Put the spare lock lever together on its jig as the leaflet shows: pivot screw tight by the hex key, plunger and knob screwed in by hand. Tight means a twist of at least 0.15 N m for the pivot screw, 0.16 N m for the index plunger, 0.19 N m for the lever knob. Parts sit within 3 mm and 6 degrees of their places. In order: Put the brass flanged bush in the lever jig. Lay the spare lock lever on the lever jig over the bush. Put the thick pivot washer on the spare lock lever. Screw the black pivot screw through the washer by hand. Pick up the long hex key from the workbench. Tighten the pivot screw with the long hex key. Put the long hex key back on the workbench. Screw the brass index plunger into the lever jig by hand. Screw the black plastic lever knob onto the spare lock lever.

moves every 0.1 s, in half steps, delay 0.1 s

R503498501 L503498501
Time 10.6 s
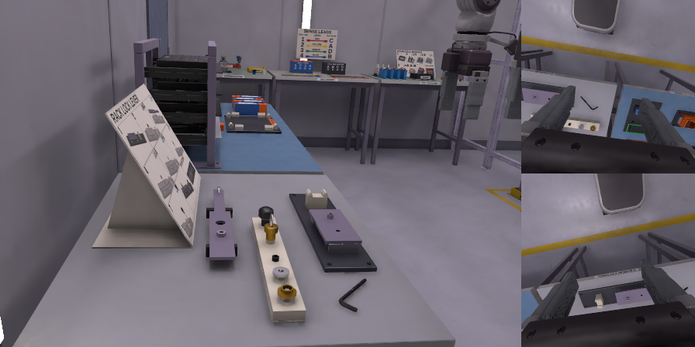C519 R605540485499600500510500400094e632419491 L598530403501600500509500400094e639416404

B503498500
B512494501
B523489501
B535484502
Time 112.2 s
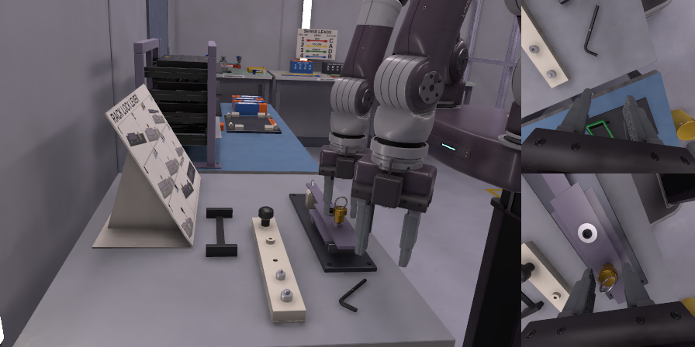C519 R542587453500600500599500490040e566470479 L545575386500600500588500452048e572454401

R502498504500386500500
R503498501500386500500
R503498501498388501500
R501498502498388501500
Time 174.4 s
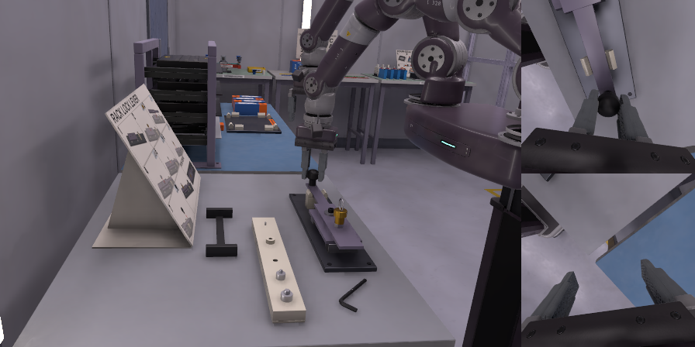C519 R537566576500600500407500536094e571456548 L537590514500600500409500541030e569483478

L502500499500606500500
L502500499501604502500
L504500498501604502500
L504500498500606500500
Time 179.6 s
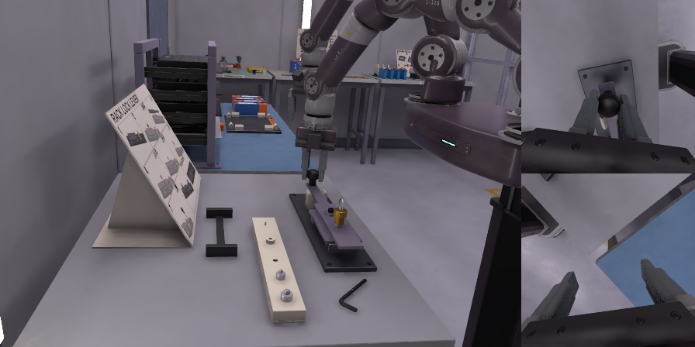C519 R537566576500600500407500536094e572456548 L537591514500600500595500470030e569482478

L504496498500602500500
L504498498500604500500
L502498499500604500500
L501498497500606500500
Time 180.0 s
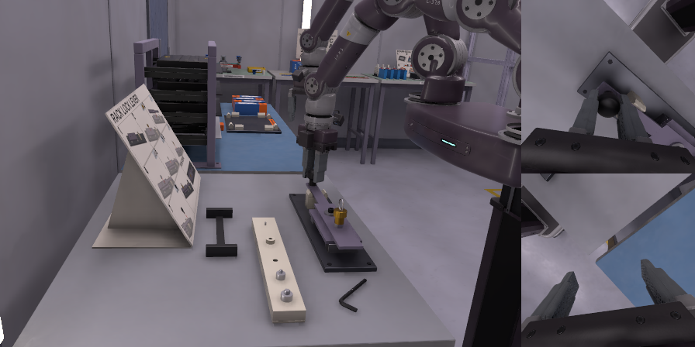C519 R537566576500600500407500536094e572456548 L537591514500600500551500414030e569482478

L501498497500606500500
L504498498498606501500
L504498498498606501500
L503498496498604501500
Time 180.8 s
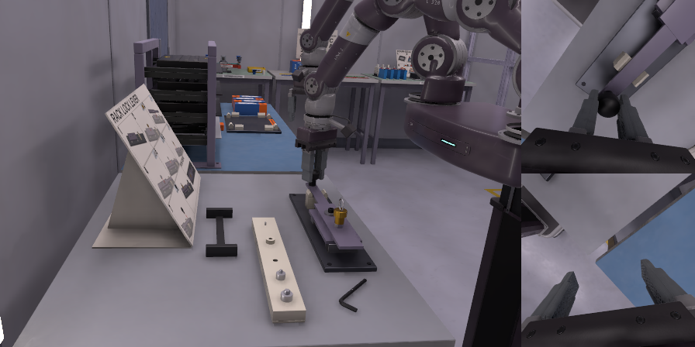C519 R537566577500600500407500536094e572456548 L537591514500600500415500447030e569482478

L504498498498606501500
L504498498498604501500
L501498497500604500500
L501498497500606500500
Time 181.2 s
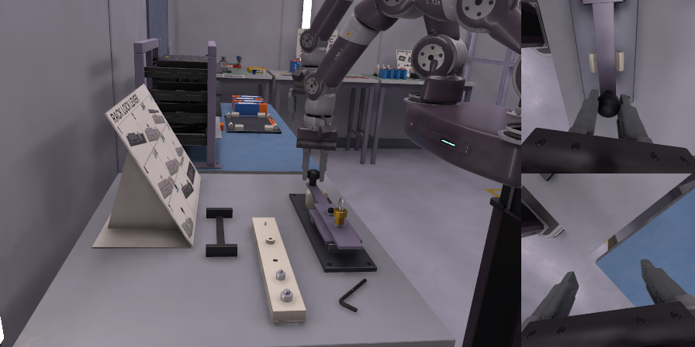C519 R537566576500600500407500536094e572456548 L537591514500600500405500531030e569483478

L501498497499606503500
L504498498499606503500
L504498498500606500500
L501498497500602500500
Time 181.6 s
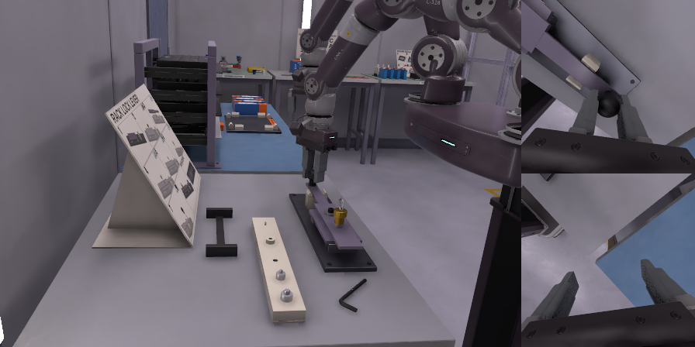C519 R537566577500600500407500536094e572456548 L537591514500600500446500584030e569483478

L501498497501590502500
L501498497501576502500
L502498499500562500500
L504498498500552500500
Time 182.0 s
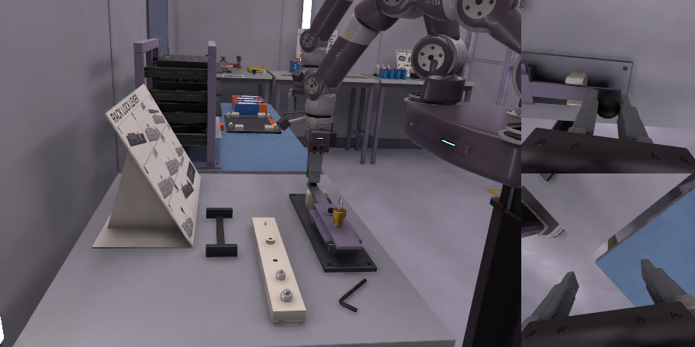C519 R537566577500600500407500536094e572456548 L537591514500600500504500600031e569482478

L504498498500544500500
L503498496500536500500
L503498496500522500500
hold
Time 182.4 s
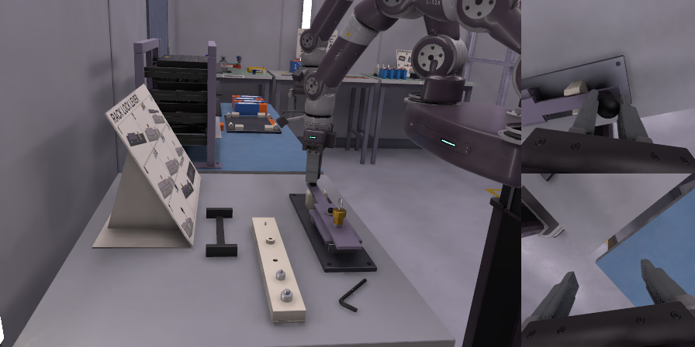C519 R537566577500600500407500536094e572456548 L537591514500600500531500595031e569483478

hold
L503498496500502500518
hold
hold
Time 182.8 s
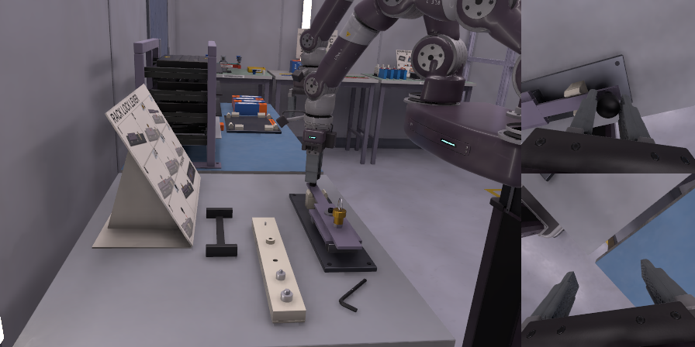C519 R537566577500600500407500536094e572456548 L537591514500600500533500594048e569483478

hold
hold
L502488499
L502476499
L502468499
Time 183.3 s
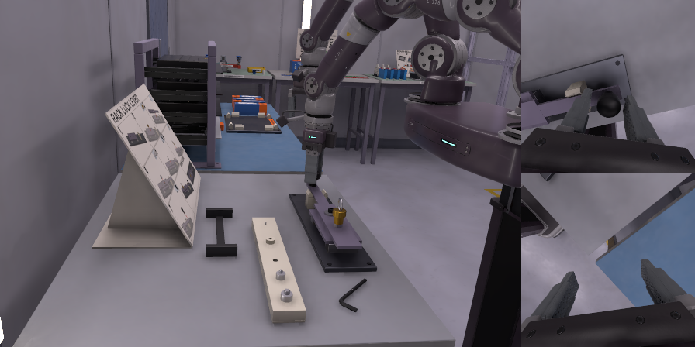C519 R537566577500600500407500536094e572456548 L537590514500600500533500594048e569482478

L502466499500498500540
L503456496500490500540
L504440494500480500540
L512426488500472500517
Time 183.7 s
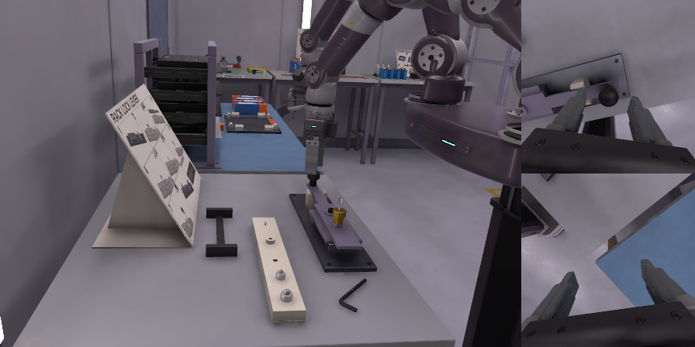C519 R537566576500600500407500536094e572456548 L537583514500600500531500595077e571477476

L521420479500466500500
L533422468500464500500
L543430461497464499500
L543444461497470499500
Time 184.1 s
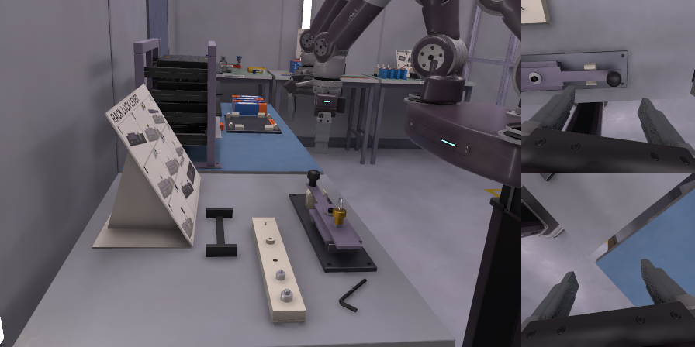C519 R537566577500600500407500536094e572456548 L541567510499600501508499600094e576464470

L533458468499478498500
L520476481499488498500
hold
hold
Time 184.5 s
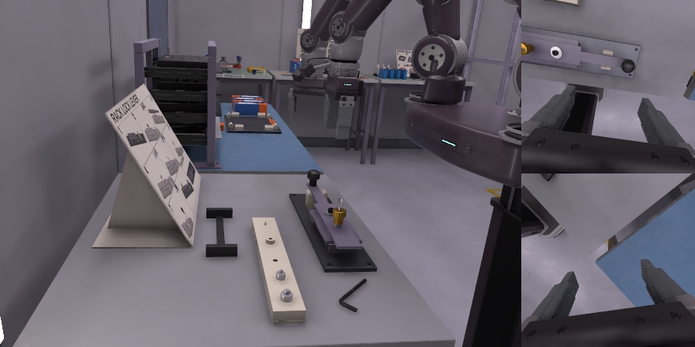C519 R537566576500600500407500536094e572456548 L547558503499600500491499600094e582455464

hold
hold
hold
hold
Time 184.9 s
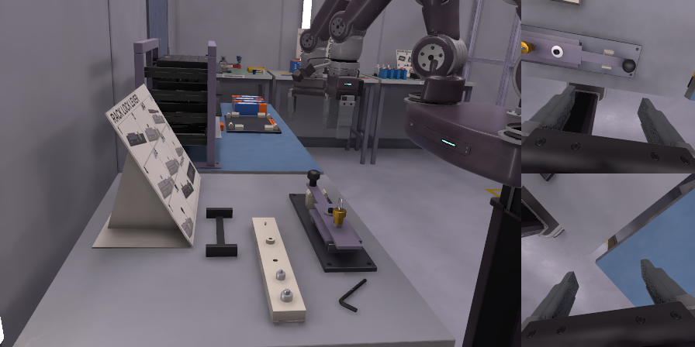C519 R537566577500600500407500536094e572456548 L547558503500600500491500600094e582456464

hold
hold
hold
hold
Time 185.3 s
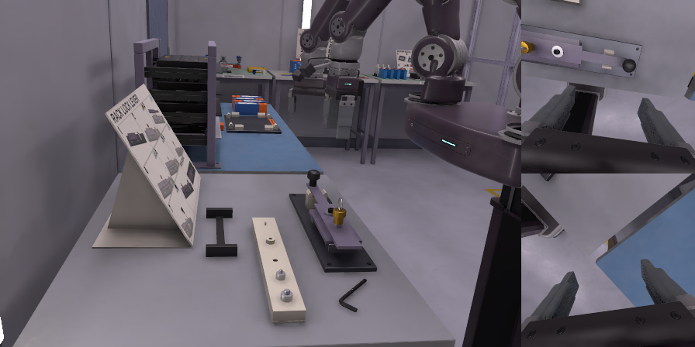C519 R537566576500600500407500536094e572456548 L547558503500600500491500600094e582456464

hold
hold
hold
hold
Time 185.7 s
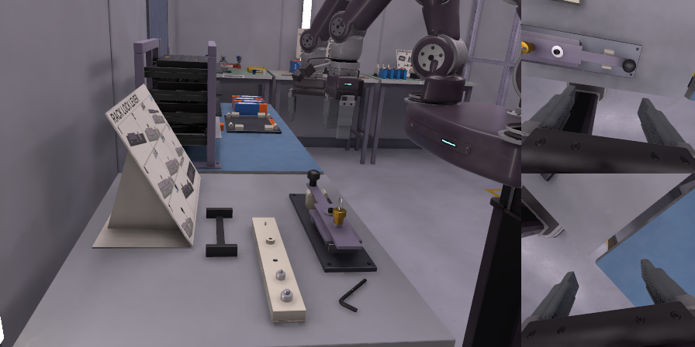C519 R537566577500600500407500536094e572456548 L547558503500600500491500600094e582456464

done
